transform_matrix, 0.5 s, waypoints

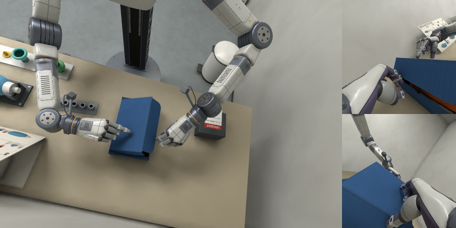R 606 122 902, -5 73 -68, -4 68 74, 62, tips 16 -5 125, 15 100 125, 6 44 74, -10 40 66, -22 39 60. L 585 283 897, 25 -44 -86, -84 34 -42, 15, tips 15 -32 125, 24 -63 125, 6 -61 125, -10 -40 66, -21 -39 59. Camera 745 222 1612, -34 10 -93, -20 96 18
right matrix: -0.998 -0.043 -0.048 0.606 -0.065 0.677 0.734 0.122 0.001 0.735 -0.678 0.902; gripper: 0.062; thumb: 0.016 -0.005 0.125; index: 0.015 0.100 0.125; middle: 0.006 0.044 0.074; ring: -0.010 0.040 0.066; little: -0.022 0.039 0.060
left matrix: -0.479 -0.841 0.252 0.585 -0.832 0.343 -0.436 0.283 0.280 -0.418 -0.864 0.897; gripper: 0.015; thumb: 0.015 -0.032 0.125; index: 0.024 -0.063 0.125; middle: 0.006 -0.061 0.125; ring: -0.010 -0.040 0.066; little: -0.021 -0.039 0.059

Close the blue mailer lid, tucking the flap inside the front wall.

right matrix: -0.998 -0.044 -0.050 0.605 -0.066 0.680 0.730 0.125 0.001 0.732 -0.681 0.902; gripper: 0.060; thumb: 0.016 -0.003 0.125; index: 0.014 0.099 0.126; little: -0.021 0.039 0.060
left matrix: -0.478 -0.843 0.245 0.582 -0.864 0.401 -0.306 0.317 0.160 -0.358 -0.920 0.951; gripper: 0.016; index: 0.025 -0.062 0.125; middle: 0.006 -0.062 0.126; little: -0.021 -0.039 0.060
